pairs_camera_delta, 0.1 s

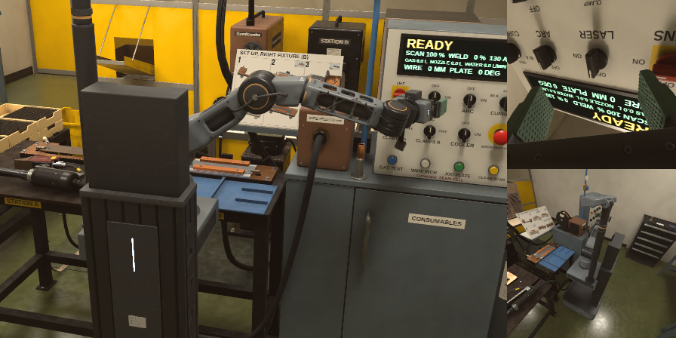R 461 -177 1630, 63 -28 73, -78 -20 59, 94. Base. Camera 870, 2 -93 -37

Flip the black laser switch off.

position x=+0 y=+0 z=+0 rotation rx=+0.0 ry=-0.1 rz=+0.1 | base forward=-2 left=+0 turn_left=+0.0
